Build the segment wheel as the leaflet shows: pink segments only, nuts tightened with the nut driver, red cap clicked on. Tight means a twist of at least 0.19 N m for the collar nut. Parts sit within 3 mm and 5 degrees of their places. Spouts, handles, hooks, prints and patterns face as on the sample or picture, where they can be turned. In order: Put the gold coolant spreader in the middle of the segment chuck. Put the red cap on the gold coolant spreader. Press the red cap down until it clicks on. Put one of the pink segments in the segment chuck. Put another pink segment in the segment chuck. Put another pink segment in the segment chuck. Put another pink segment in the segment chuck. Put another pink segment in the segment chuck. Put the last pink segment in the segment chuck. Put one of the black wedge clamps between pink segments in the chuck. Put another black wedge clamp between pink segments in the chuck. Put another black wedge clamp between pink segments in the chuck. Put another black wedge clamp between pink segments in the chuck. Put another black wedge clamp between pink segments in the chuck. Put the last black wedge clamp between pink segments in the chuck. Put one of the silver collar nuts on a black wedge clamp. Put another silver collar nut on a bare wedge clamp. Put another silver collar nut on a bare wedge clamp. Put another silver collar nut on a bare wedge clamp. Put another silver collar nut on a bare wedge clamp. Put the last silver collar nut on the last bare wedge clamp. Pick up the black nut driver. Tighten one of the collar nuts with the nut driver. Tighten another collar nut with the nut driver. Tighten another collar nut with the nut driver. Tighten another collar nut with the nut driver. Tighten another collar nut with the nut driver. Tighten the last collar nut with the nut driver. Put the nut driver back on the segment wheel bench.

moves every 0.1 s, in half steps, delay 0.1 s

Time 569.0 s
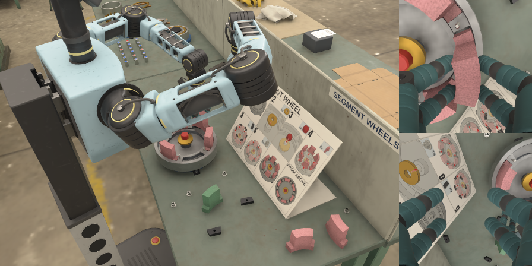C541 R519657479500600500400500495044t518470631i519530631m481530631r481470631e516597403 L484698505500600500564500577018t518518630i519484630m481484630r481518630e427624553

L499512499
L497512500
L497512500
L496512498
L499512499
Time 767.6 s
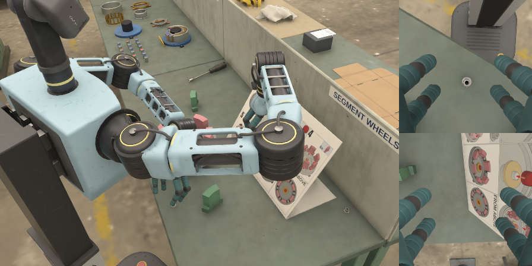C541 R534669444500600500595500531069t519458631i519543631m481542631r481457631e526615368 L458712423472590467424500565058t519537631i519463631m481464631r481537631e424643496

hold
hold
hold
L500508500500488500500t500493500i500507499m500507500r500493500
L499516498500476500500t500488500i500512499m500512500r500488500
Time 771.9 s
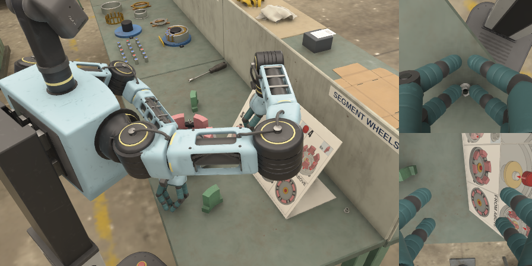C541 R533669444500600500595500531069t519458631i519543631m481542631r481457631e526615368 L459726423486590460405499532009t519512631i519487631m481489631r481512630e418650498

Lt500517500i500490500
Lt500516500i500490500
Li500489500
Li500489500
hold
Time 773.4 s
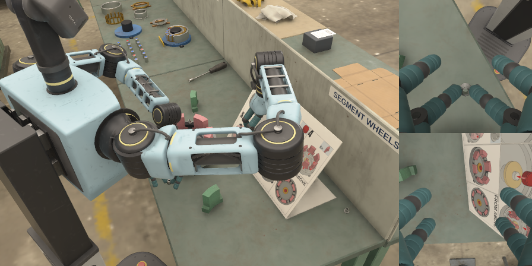C541 R534669444500600500595500531069t519458631i519543631m481542631r481457631e526615368 L457705433493590458401500515050t519534631i519467631m481489631r481512630e412640510

L474414635500452500500
L471428641500452500500
L471448641500456500500
L470470637500460500500
L474500622501466502500
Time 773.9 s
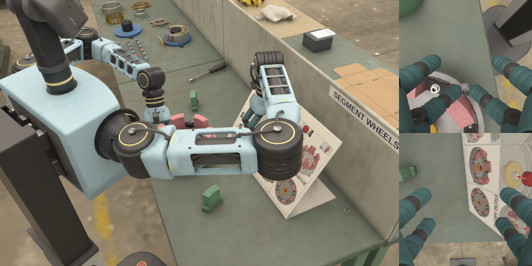C541 R533669444500600500595500531069t519458631i519543631m481542631r481457631e526615367 L452690459507590458401501484050t519534631i519467631m481489631r481512630e388629524

L479524600501470502500
L484542569501478502500
L489548541501484502500e476510500
L495538521
L497522509
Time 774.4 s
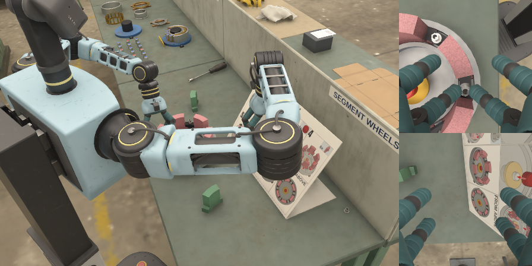C541 R533669444500600500595500531069t519458631i519543631m481542631r481457631e526615367 L449696475514590459405500467050t519534631i519467631m481489631r481512630e373630526

hold
hold
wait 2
L497502499
L497506499
L496510498
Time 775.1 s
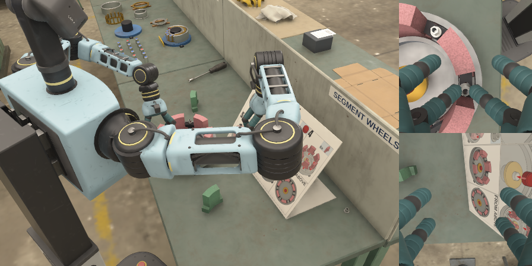C541 R533669444500600500595500531069t519458631i519543631m481542631r481457631e526615367 L449698476514591460406500466050t519534631i519467631m481489631r481512630e372630526

L496512498
L494512499
L496514501
L496514501
L497514499
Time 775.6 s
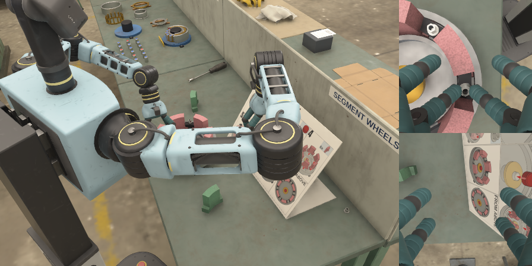C541 R533669444500600500595500531069t519458631i519543631m481542631r481457631e526615367 L449700476514591460406500466050t519534631i519467631m481489631r481512630e372631526

L497514499
L497514499
L497514499
L497514499
L497514499
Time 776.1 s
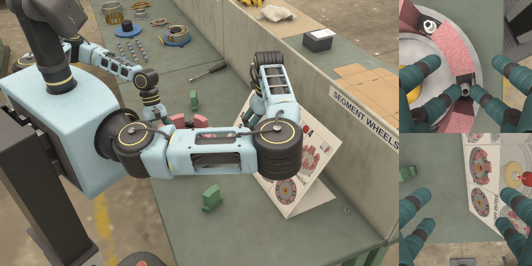C541 R533669444500600500595500531069t519458631i519543631m481542631r481457631e526615367 L449703476514591460406500466050t519534631i519467631m481489631r481512630e372632525

L497514499
L497514499
L497514499
L499512498
Li500498500
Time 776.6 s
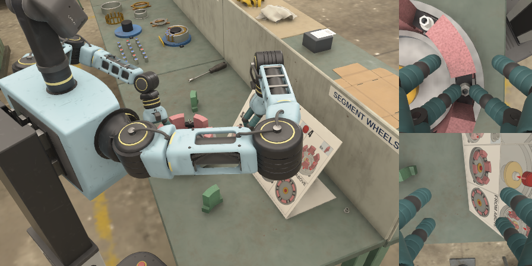C541 R533669444500600500595500531069t519458631i519543631m481542631r481457631e526615367 L449706477514591460406500466050t519534631i519467631m481489631r481511630e373634525

hold
L497500499
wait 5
R501500497500502500500
R509502489500512500500 Lm500502499r500498499
R520508476499524498500 Lm500499500r500501500
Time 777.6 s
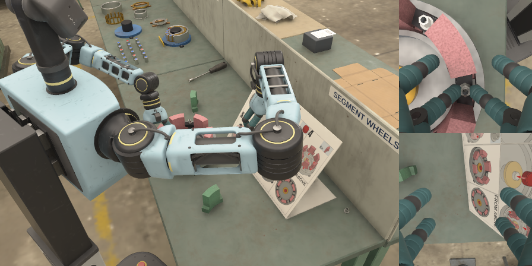C541 R534669444500600500595500530069t519458631i519543631m481542631r481457631e526615367 L449706477514591460406500466052t519534631i519466631m481489631r481511630e373634525

R529514458497546499500 Lt500503500i500497500m500498500r500503500
R532520441497566499500 Lt500505500i500495500m500496500r500505500
R533524431496584501500 L499496498t500508500i500492500m500483500r500517500
R531526425496594501500 L499490498t500504500i500496500m500473499r500523500
R530526424494602502500 L499470498t500498500i500501500m500479500
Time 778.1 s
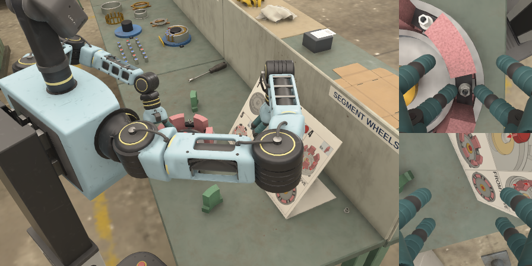C541 R540672435500600498600500493069t519458631i519543631m481542631r481457631e524617361 L449706477514591460406500466063t519540631i519461631m481479631r481521631e373634525

R531524425494604502500 L499450498m500488500r500512500
R532524430494606502500 L499432498513500505500i500503500
R533524431494606502500 L500422500528500510500m500499500
R534524436495606503500 L503416498545498515500
R536524439496606505500 L504414499554498519500
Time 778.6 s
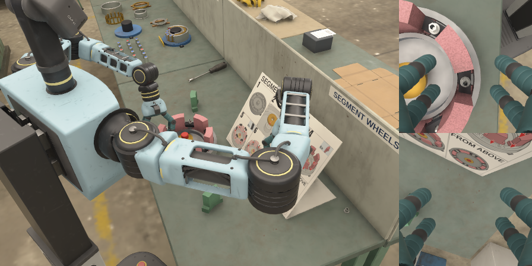C541 R546678421496600496571500430069t519458631i519543631m481542631r481457631e521620352 L449696477511594468406500466058t519537631i519463631m481463631r481536631e374629526

R537524441496606505500 L504418499554498519500e586422487
R539522444498606504500e489504476 L504426502547498516500
R541522447498606504500e488500479 L501448502532498512500e555450484
R542522452499606506500 L498470501519500506500
R545524457501606504500
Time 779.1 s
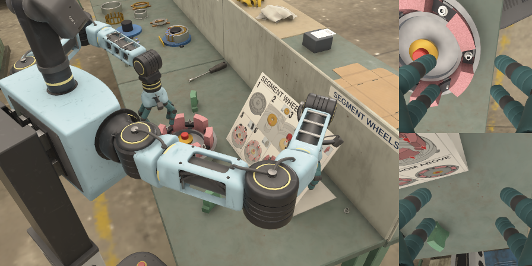C541 R554683410490600499507500400069t519458631i519543631m481542631r481457631e519621346 L450682477501600497406500465058t519537631i519463631m481463631r481537631e388616524

R547524463501606504500
R551528468501606504500
R553530471502606503500
R555532477502606503500
R556532483504606502500
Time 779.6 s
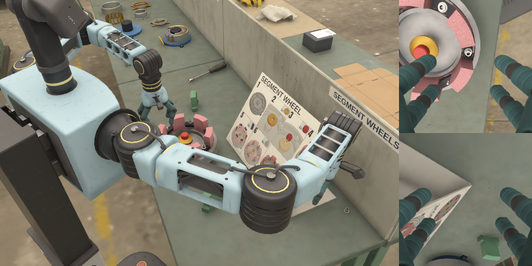C541 R564688403489599508440500420069t519458631i519543631m481542631r481457631e518622344 L450681477500600500406500465058t519537631i519463631m481463631r481537631e389615524

R556534490504606502500
R557538498506606501500
R557542505506606501500
R554544511504606499500
R553548517506606498500e519506535
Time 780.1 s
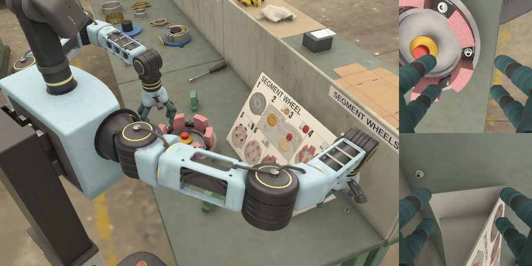C541 R576696402496598517402499480069t519458631i519543631m481542631r481457631e519623346 L450681477500600500406500465058t519537631i519463631m481463631r481537631e389615524

R551550521505606497500
R550554527505604497500
R546558532505602497500
R541558532505592497500
R535554534504580495500
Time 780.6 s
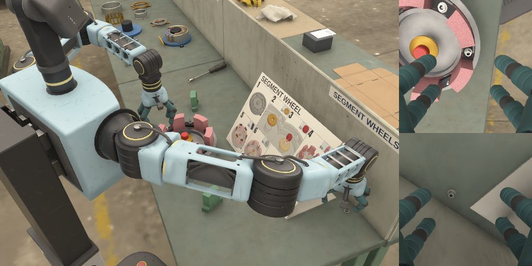C541 R587707407509598518412499548069t519458631i519543631m481542631r481457631e522625354 L450681477500600500406500465058t519537631i519463631m481463631r481537631e389615524

R528546530502562496500
R520538525502546496500
R511524516501528497500
hold
R499504503501506497500
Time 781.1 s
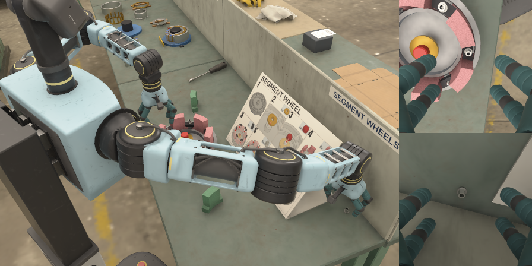C541 R592715412517598514435500576069t519458631i519543631m481542631r481457631e525629364 L450681477500600500406500465058t519537631i519463631m481463631r481537631e389615524

hold
R497498499
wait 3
R497496499
hold
hold
R498498497500506500500
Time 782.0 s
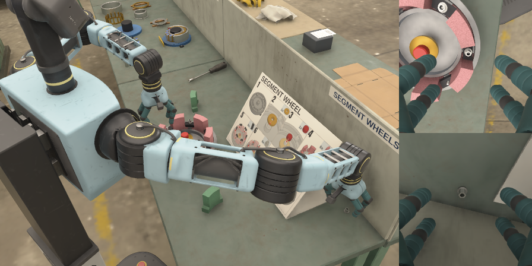C541 R593715412518597514436500577069t519458631i519543631m481542631r481457631e525630364 L450681477500600500406500465058t519537631i519463631m481463631r481537631e389615524

R498498494501512502500
R500498493501512502500
hold
R498498497500504500500
hold
